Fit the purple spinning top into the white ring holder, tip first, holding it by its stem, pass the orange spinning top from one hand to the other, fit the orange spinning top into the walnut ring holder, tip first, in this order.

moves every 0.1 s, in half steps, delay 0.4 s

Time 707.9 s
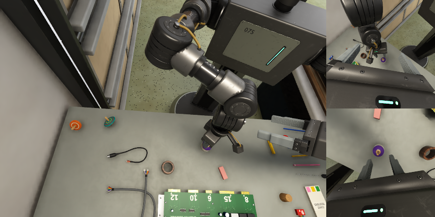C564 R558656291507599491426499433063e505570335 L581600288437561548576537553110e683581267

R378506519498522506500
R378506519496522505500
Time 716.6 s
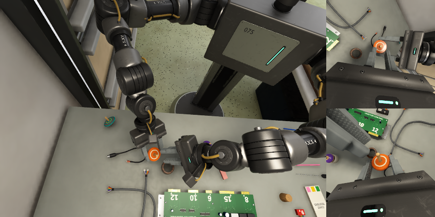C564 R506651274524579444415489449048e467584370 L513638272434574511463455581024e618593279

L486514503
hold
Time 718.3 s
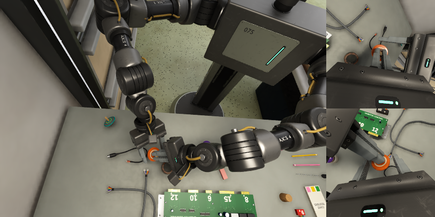C564 R506651274524579444415489449068e468584370 L505647273435575512463454581007e610596284

R477446547e483466551 L503502499496502498500
R461438564e477466573 L505506498490502492500
R446450575 L508512497484502487500
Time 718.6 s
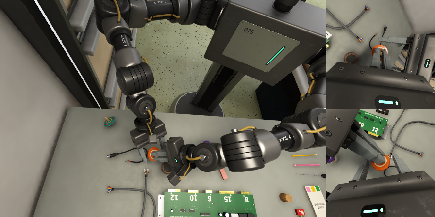C564 R506650274524579444415489449068e467584370 L505647273435575512463454581007e610596284

R430472582 L511516494478504480500
R430492575 L515522491474504479500
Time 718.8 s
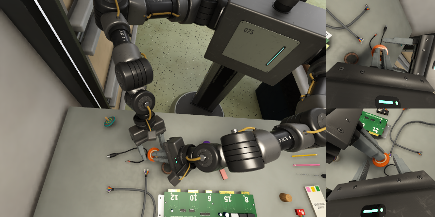C564 R505647277524579444415489449068e467582372 L505647273435575512463454581007e610596284

R441500560 L517522490473504476500
R463500539 L521526487475504477500
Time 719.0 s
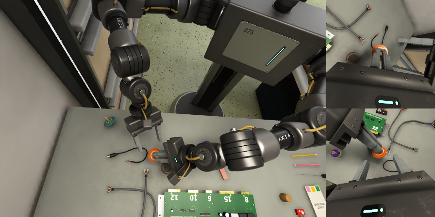C564 R499640285524579444415489449068e463578383 L506648273438578508462461584007e608594286

R482500518 L524528484474504479500
R496500505 L526532485477504482500
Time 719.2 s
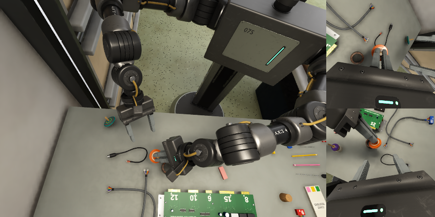C564 R492639293524579444415489449068e460579392 L507650272444583503461471587007e605592288

L525532486483502484500
L519524490489502489500
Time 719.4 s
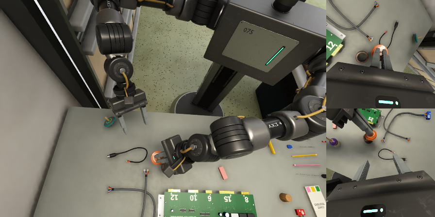C564 R487639297524579444415489449068e459580397 L509652271451587496460482590007e602590291

hold
L504502500498500499500
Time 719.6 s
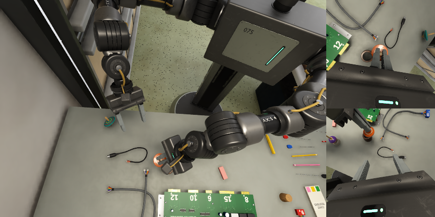C564 R486639298524579444415489449068e459581398 L512655269456589489461492592007e601590293

L502500501
hold
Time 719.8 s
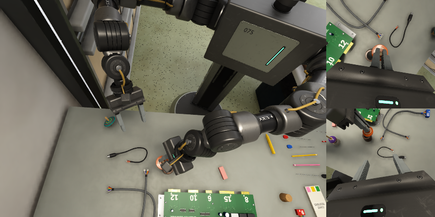C564 R487639298524579444415489449068e459581398 L514658268460591486461497592007e600591293

L503502499
L515508495
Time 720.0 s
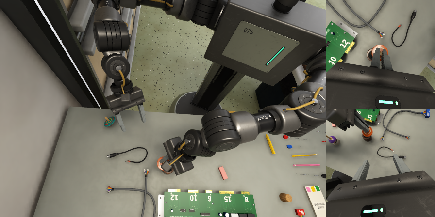C564 R486639298524579444415489449068e459581398 L514659268461591485461498592007e600591293

L531514489498500499500
L534522486
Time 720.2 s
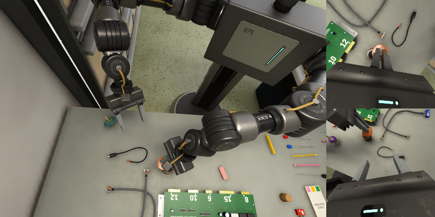C564 R486639298524579444415489449068e459581398 L514659268461591485461498592007e601591293

L528528490
L515530495
